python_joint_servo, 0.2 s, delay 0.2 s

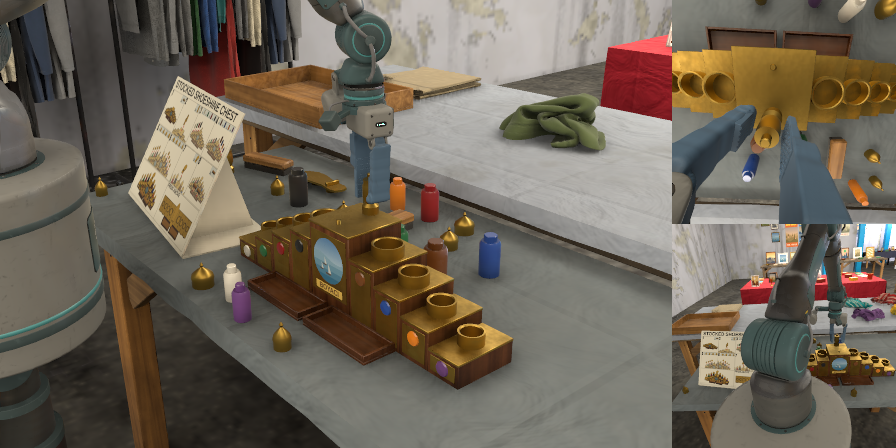R joints 14 46 98 0 36 -11, 593 -137 907, 1 0 -100, 4 100 0, 36. Torso joints 252. Base. Camera 45 -1201 1340, 39 84 -38, 90 -43 -3
arm.servo_j([0.239, 0.797, 1.703, -0.001, 0.633, -0.193])
arm.gripper.move(0.036)
torso.move(0.252)
base.move(0.000, 0.000, 0.000)

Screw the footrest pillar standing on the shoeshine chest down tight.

arm.servo_j([0.257, 0.780, 1.741, 0.002, 0.616, -1.181])
